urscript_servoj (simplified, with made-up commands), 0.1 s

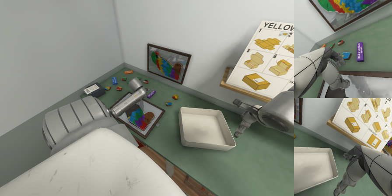R joints 79 41 -64 113 -127 93 -97, 561 -23 305, 0 0 -100, 100 0 0, 104, tips 9 -10 133, 25 112 135, 7 113 135, -11 113 131. L joints -5 34 7 107 8 -79 49, 474 590 62, -2 0 -100, -68 -73 2, 53, tips 13 -16 134, 26 -85 136, 7 -86 136, -11 -44 71. Torso joints 821. Base. Head 50 47. Camera 106 63 719, 44 52 -73, 77 -64 0
right: servoj([1.3807, 0.7187, -1.1145, 1.9661, -2.2189, 1.6246, -1.6903])
right: rq_move(0)
right: set_thumb([0.009, -0.010, 0.133])
right: set_index([0.025, 0.112, 0.135])
right: set_middle([0.007, 0.113, 0.135])
right: set_ring([-0.011, 0.113, 0.131])
left: servoj([-0.0917, 0.5960, 0.1209, 1.8630, 0.1344, -1.3803, 0.8492])
left: rq_move(124)
left: set_thumb([0.013, -0.016, 0.134])
left: set_index([0.026, -0.085, 0.136])
left: set_middle([0.007, -0.086, 0.136])
left: set_ring([-0.011, -0.044, 0.071])
set_torso([0.821])
set_base([0.000, 0.000, 0.0000])
set_head([0.8719, 0.8210])

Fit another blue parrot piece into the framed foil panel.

right: servoj([1.3802, 0.7196, -1.1144, 1.9659, -2.2183, 1.6242, -1.6912])
left: servoj([-0.0459, 0.7496, 0.0963, 1.6963, 0.4442, -1.1155, 0.5293])
left: set_index([0.026, -0.086, 0.136])
set_base([0.000, 0.000, 0.0001])
